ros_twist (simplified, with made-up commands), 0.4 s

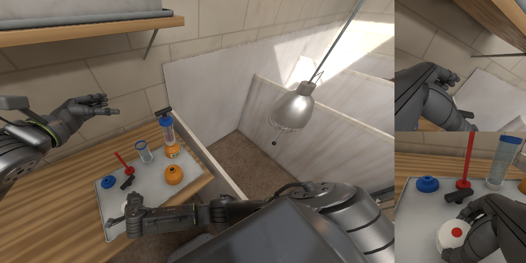R 404 188 904, 15 51 -85, 96 -29 0, 46, tips 14 11 104, 18 67 105, 3 72 105, -11 67 102, -23 67 92. L 486 62 1367, 30 -92 -25, -95 -32 4, 81, tips 13 10 103, 18 -89 104, 3 -89 105, -11 -90 102, -24 -88 86. Base. Camera 126 -31 1570, 62 -28 -73, -41 -91 0

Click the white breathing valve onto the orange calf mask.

right_twist: {linear: {x: 0.000, y: -0.002, z: 0.067}, angular: {x: 0.00, y: 0.00, z: 0.00}}
right_gripper: {position: 0.031}
right_thumb: {thumb_x: 0.003, thumb_y: 0.012, thumb_z: -0.013}
right_index: {index_x: 0.000, index_y: -0.022, index_z: -0.010}
right_middle: {middle_x: 0.001, middle_y: -0.017, middle_z: -0.004}
right_ring: {ring_x: 0.000, ring_y: -0.016, ring_z: -0.002}
right_little: {little_x: 0.000, little_y: -0.009, little_z: 0.000}
left_twist: {linear: {x: 0.000, y: 0.000, z: 0.000}, angular: {x: 0.00, y: 0.00, z: 0.00}}
left_gripper: {position: 0.081}
left_thumb: {thumb_x: 0.000, thumb_y: 0.000, thumb_z: 0.000}
left_index: {index_x: 0.000, index_y: 0.000, index_z: 0.000}
left_middle: {middle_x: 0.000, middle_y: 0.000, middle_z: 0.000}
left_ring: {ring_x: 0.000, ring_y: 0.000, ring_z: 0.000}
left_little: {little_x: 0.000, little_y: 0.000, little_z: 0.000}
cmd_vel: {linear: {x: 0.000, y: 0.000}, angular: {z: 0.000}}
